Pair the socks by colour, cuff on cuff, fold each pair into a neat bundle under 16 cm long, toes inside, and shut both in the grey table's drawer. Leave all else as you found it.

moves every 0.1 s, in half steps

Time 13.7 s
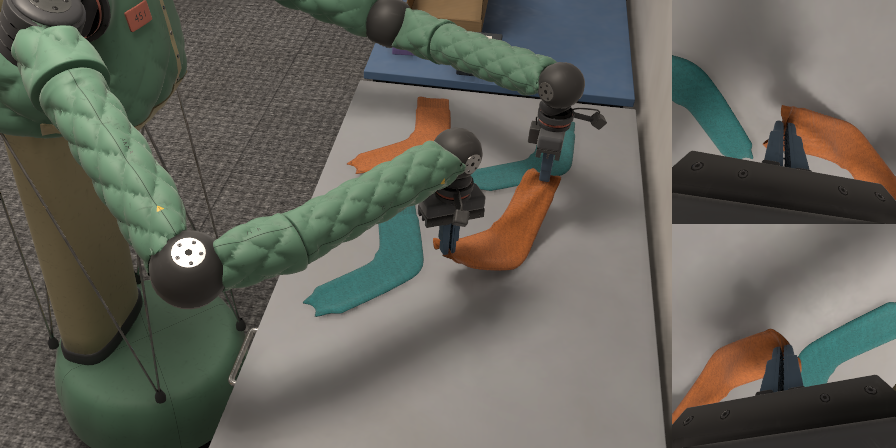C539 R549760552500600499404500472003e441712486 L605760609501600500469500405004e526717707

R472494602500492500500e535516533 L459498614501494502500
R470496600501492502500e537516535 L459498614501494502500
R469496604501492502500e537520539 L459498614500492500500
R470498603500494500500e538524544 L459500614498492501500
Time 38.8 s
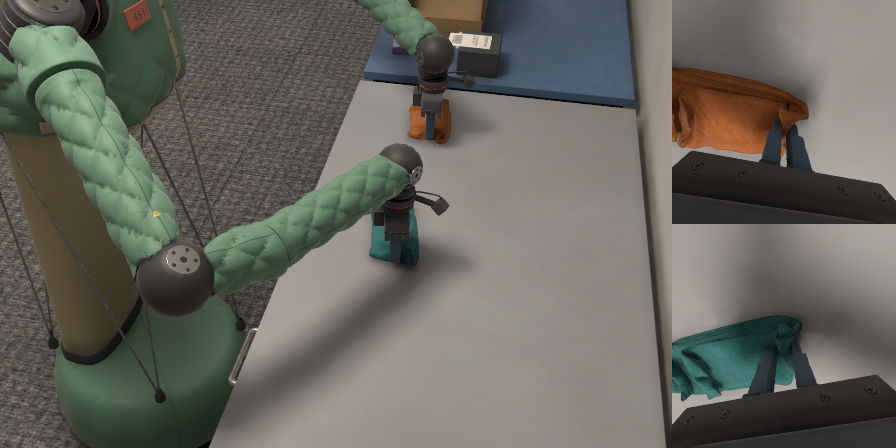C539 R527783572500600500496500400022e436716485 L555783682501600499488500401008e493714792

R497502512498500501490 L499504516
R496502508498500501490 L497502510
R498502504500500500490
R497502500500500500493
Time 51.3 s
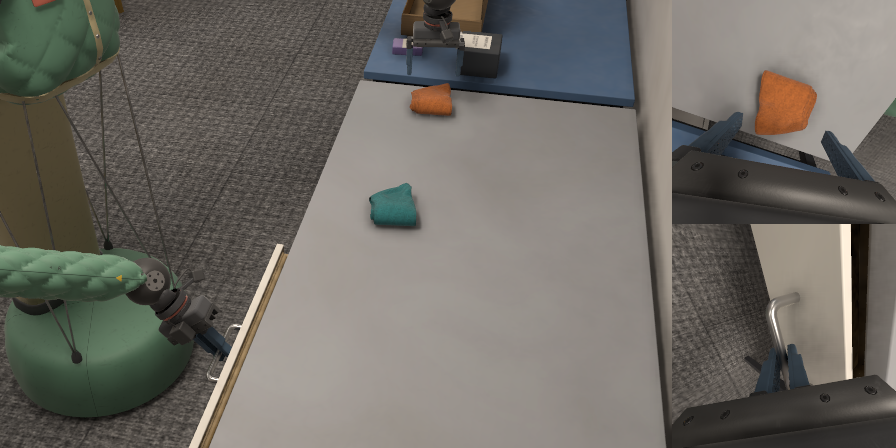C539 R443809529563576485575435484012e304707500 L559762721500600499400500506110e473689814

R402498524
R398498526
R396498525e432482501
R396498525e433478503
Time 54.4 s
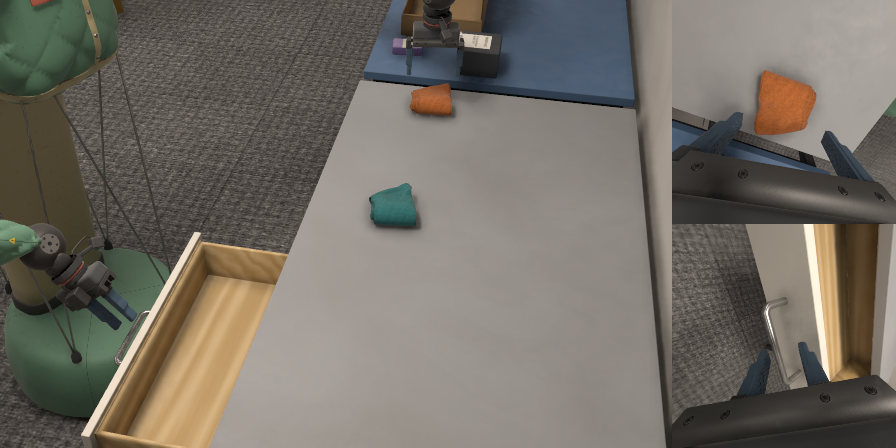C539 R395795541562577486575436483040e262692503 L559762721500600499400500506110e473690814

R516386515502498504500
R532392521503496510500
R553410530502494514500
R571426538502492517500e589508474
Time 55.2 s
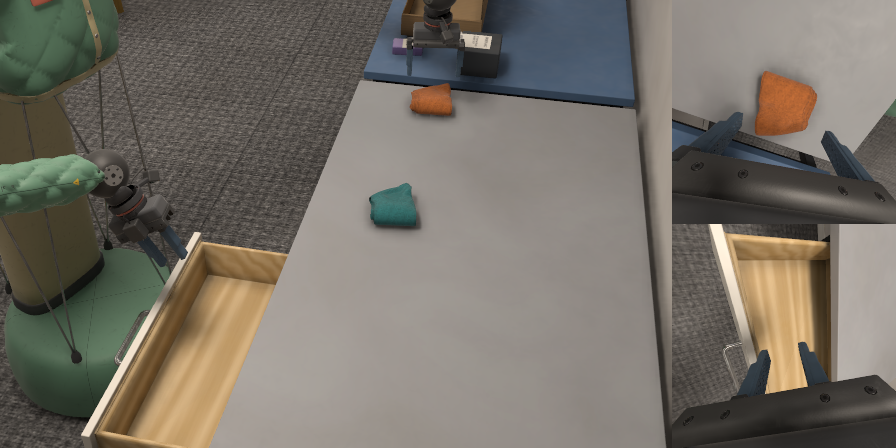C539 R423770556546588492588453490040e289691496 L559763721500600499400500506110e473690813

R601490553501492518500
R601490553501492518507
R598492553501492518500e656512512
R596492552501492518509e651504518
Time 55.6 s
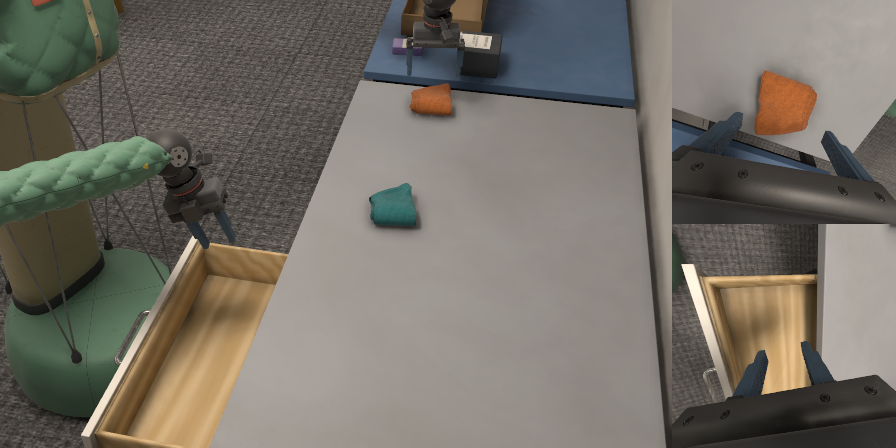C539 R443768567534594495594466495055e319695497 L559763721500600499400500506110e473689814

R597490550501492518500
R597490550501492518509
R596490549501494518500
R596490552503492520509
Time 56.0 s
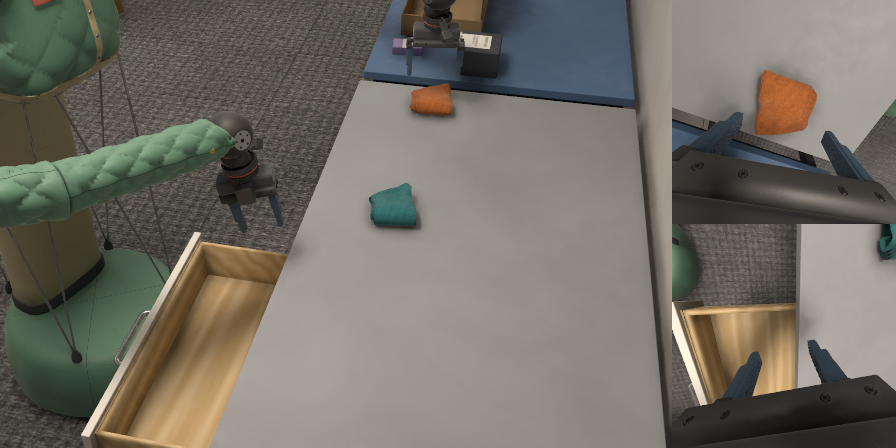C539 R464767578520598498598480499073e348695504 L559763721500600499400500506110e473689814

R599490551502492517500
R597490550502492517508e629498561
R597490550502492517500e629494568
R597486550501492518509
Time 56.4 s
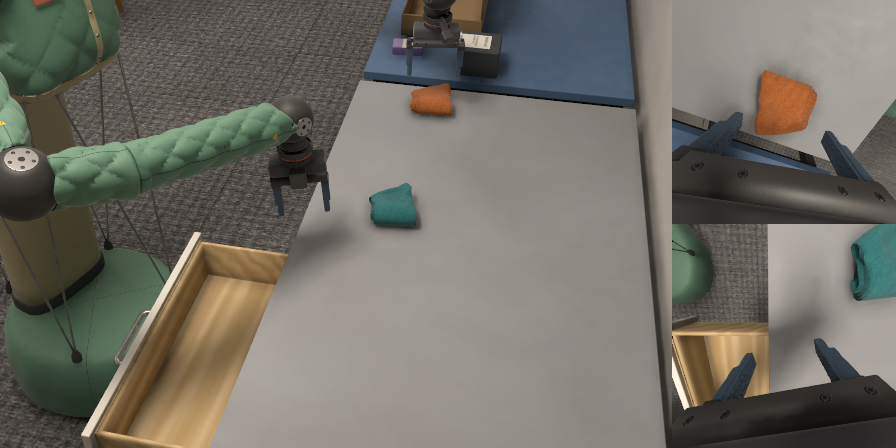C539 R485766589507600500600493505090e373694515 L559763721500600499400500506110e473689814

R599488551501494516500
R599488551500494513509
R600488550
R602488551500498503509e599498594
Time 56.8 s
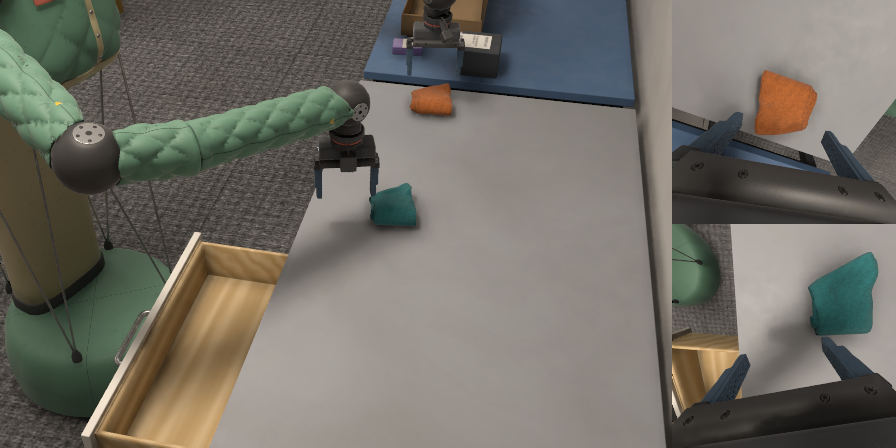C539 R505764600499600501600501508108e395693532 L559763721500600499400500506110e473689814

R597490547e591498595
R595488546e586500599
R581490538e575498591
R562492531
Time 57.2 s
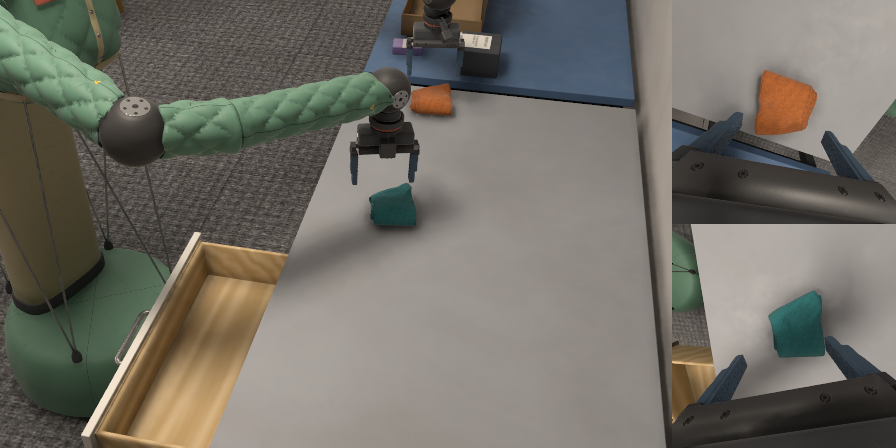C539 R524763609498600501600502509108e411692549 L559763721500600499400500506110e473689814

R535494516
hold
hold
hold
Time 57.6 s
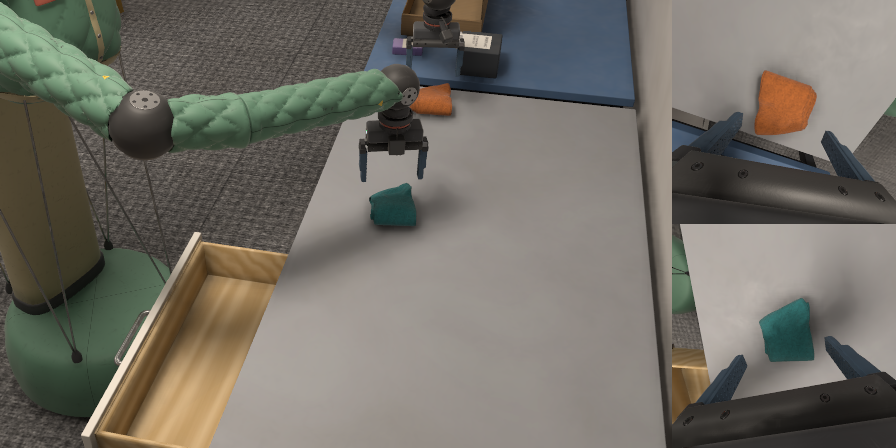C539 R527762610499600501600501509108e414691553 L559762721500600499400500506110e473689814

hold
hold
hold
R496496499
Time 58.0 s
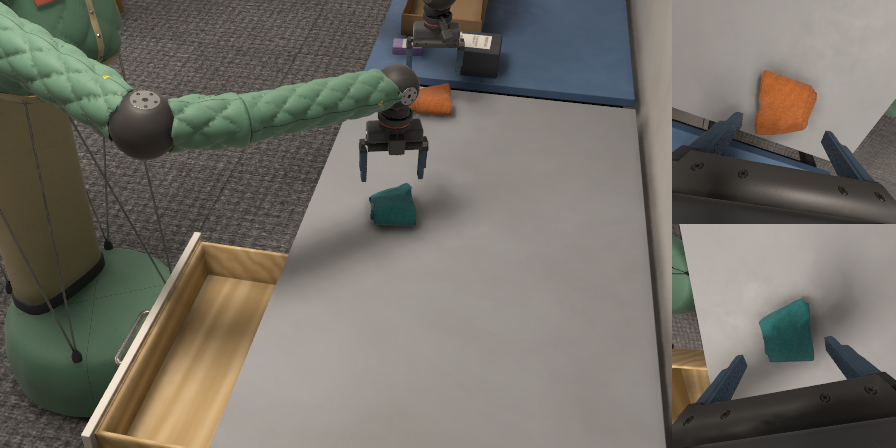C539 R527762610499600501600501509108e414691553 L559763721500600499400500506110e473689814

hold
hold
hold
R497500500 L497500500
R501520506498504499500 L498520503
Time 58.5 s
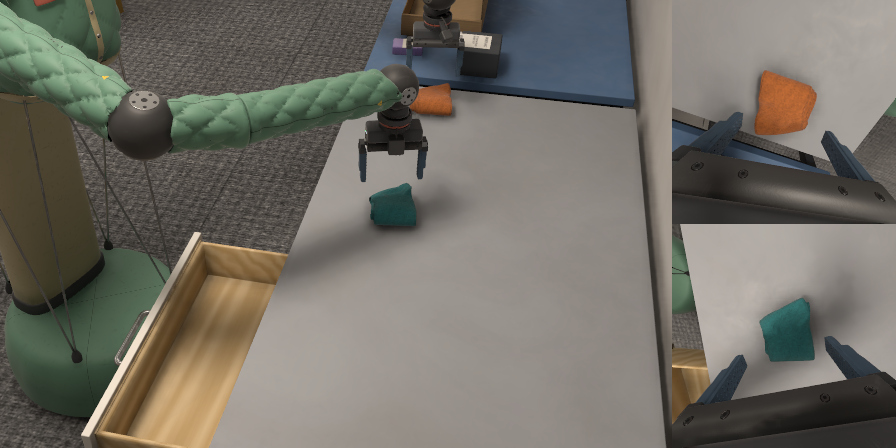C539 R527762610499600501600501509108e414691553 L559763721500600499400500506110e473689814

R504546508500506497500 L497544508503498500500
R503566510500506497500 L497566508
R502574504498506499500 L496572505
R499568502 L496566502
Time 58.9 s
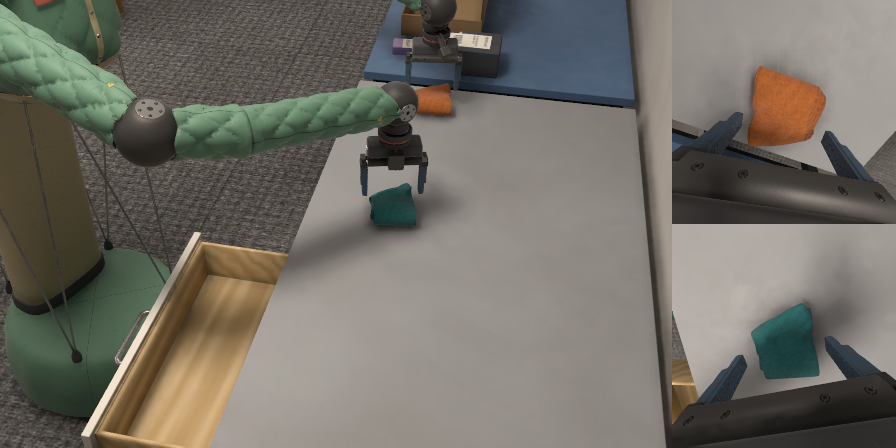C539 R528775612500600500600500504108e414698557 L559775722500600500400500505110e473693813

R497556500e509532534 L496554502
R497538500e510522530 L497540500
R497526500 L497524498
L498510499
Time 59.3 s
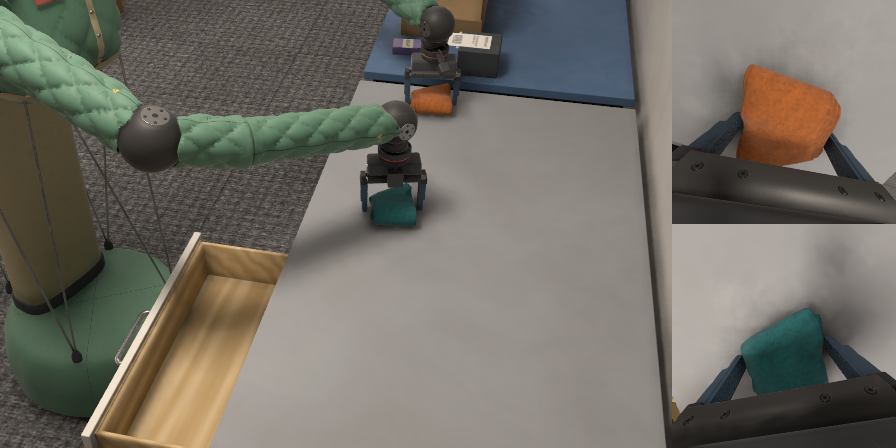C539 R528785612500600500600500504108e415703560 L559785722500600500400500505110e473697811

L497500500
R497500500
R497500500501502498460 L497500500500498500460
R497500500501502498460 L497500500500498500460
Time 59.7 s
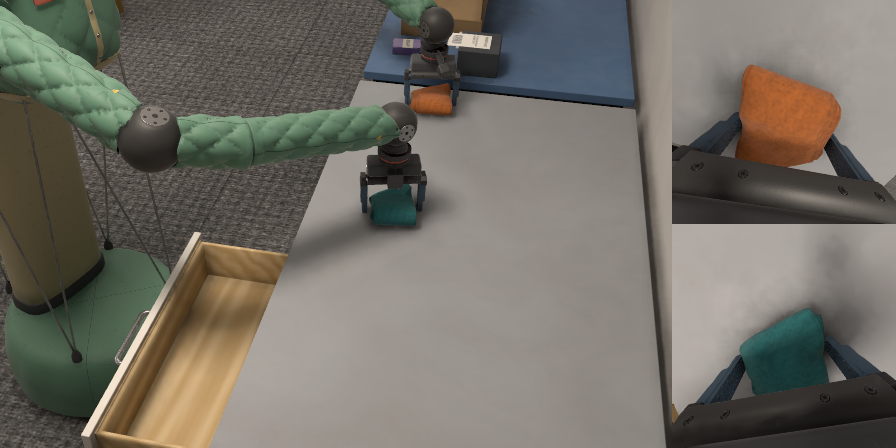C539 R528785612500600500600500504108e415703560 L559785722500600500400500505109e473697811

R497500500500500500460 L497500500500500500460
R497500500498500499460 L499500502500500500490
R497500500498500499490 L499500502500500500490
R496500499500500500490 L496500499502500501490
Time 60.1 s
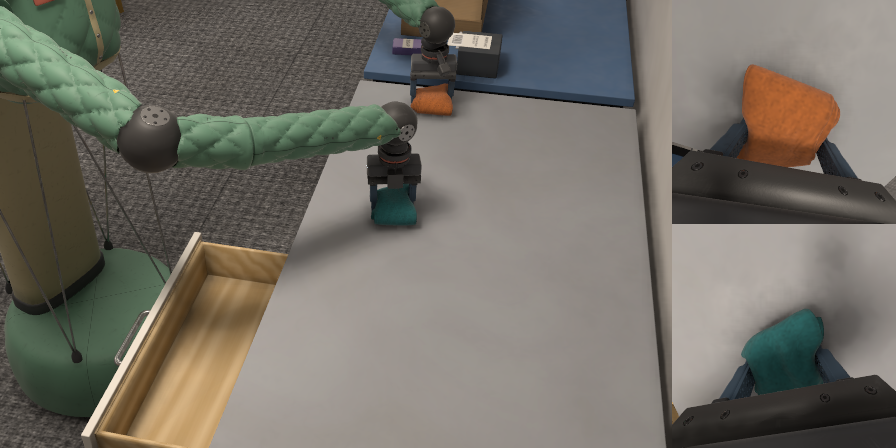C539 R528785612500600499600500503066e415703560 L559785723500600500400500505082e473697811

R496500499501500498490 L496500499501500498490
R498500499501500498490 L496500499500500500490
R498500499501500498490 L497500500500500500490
R500500500500500500490 L497500500500500500490
